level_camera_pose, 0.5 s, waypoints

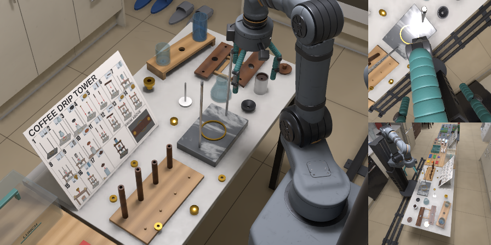R 185 1055 1120, 0 100 0, 56 0 83, 128. Base. Camera 1369, 0 74 67, 100 0 0
R546764530500600500556500583128 B500500500

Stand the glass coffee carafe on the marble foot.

R544765535500600500551500586083
